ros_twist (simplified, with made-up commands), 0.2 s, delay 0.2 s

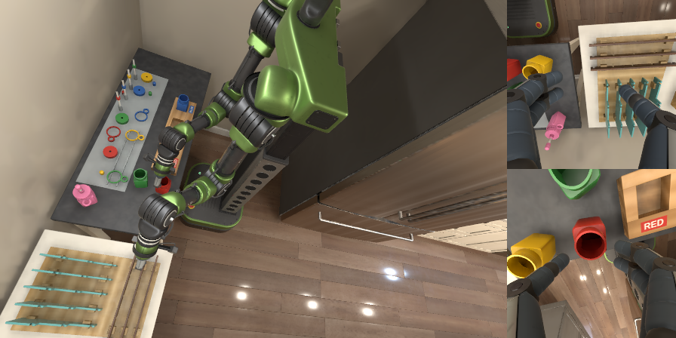R 321 256 984, -1 -2 -100, -19 -98 2, 55, tips 0 -37 146, 12 36 147, -12 36 147. L 277 562 1122, 0 0 -100, 14 99 0, 70, tips 0 44 146, 12 -43 147, -12 -43 147. Base. Camera 213 655 2012, -24 -46 -85, -94 -13 33

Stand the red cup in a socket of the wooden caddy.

right_twist: {linear: {x: -0.002, y: 0.003, z: -0.094}, angular: {x: 0.00, y: 0.00, z: 0.00}}
right_gripper: {position: 0.056}
right_thumb: {thumb_x: 0.000, thumb_y: 0.000, thumb_z: 0.000}
right_index: {index_x: 0.000, index_y: 0.000, index_z: 0.000}
right_middle: {middle_x: 0.000, middle_y: 0.000, middle_z: 0.000}
left_twist: {linear: {x: 0.000, y: 0.000, z: 0.000}, angular: {x: 0.00, y: 0.00, z: 0.00}}
left_gripper: {position: 0.070}
left_thumb: {thumb_x: 0.000, thumb_y: 0.000, thumb_z: 0.000}
left_index: {index_x: 0.000, index_y: 0.000, index_z: 0.000}
left_middle: {middle_x: 0.000, middle_y: 0.000, middle_z: 0.000}
cmd_vel: {linear: {x: 0.000, y: 0.000}, angular: {z: 0.00}}
